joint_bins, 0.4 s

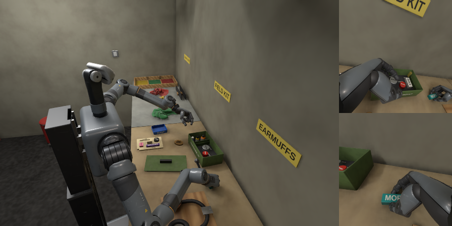R joints 4 44 -31 111 19 -51 79, 556 -199 819, 11 49 -86, 92 -39 -10, 9, tips 15 26 123, 25 60 125, 6 44 69, -13 40 61. L joints 66 78 -89 94 -22 24 173, 604 143 1013, -16 -78 -61, -99 10 14, 12, tips 16 -27 123, 25 -66 124, 6 -44 75, -13 -41 66. Torso joints 676. Base. Camera 28 -810 1709, 36 80 -48, 91 -42 -1

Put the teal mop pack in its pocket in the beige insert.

135 134 125 157 140 107 120 0 129 127 128 128 128 128 128 128 126 128 129 126 128 128 128 128 128 128 128 32 128 128 128 128 128 128 128 128 128 128 128 128 128 128 128 128
